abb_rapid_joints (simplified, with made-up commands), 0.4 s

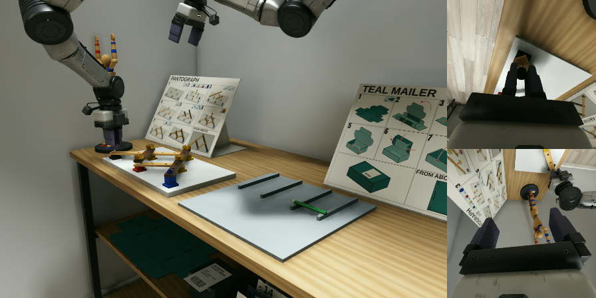R joints 53 -17 -57 73 39 -90 10, 494 237 396, 15 35 -93, -85 53 6, 94. L joints 22 54 -54 74 60 -59 -110, 415 473 77, 0 0 -100, 81 -59 0, 17. Torso joints 543. Camera -702 146 336, 97 -3 -25, -3 -100 -1
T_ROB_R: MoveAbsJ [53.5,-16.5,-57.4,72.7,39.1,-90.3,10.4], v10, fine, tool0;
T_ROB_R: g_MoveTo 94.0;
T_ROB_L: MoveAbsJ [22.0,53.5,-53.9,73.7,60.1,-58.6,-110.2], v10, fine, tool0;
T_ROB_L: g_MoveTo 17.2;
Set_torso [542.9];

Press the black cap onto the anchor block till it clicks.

T_ROB_L: MoveAbsJ [22.0,53.1,-54.0,73.2,59.9,-58.4,-110.3], v10, fine, tool0;
T_ROB_L: g_MoveTo 0.2;
